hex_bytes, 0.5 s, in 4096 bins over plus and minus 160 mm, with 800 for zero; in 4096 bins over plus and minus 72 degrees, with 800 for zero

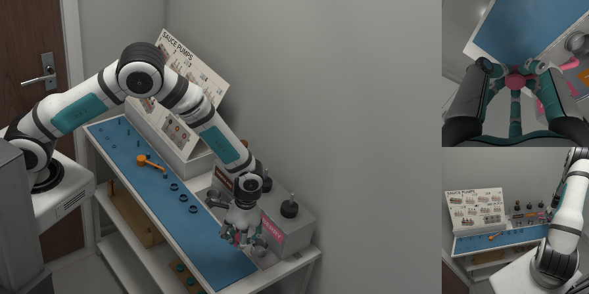R 162 1207 1040, 0 100 0, 92 0 39, 27, tips 0 -21 145, 20 -7 145, 13 17 145, -12 18 145, -20 -7 145. Base. Camera 1330, 6 64 77, 100 -9 0

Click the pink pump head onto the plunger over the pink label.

8489636A37FD7FF5C1EC68008008007FC80C7FE800800800800800800800800800800800800
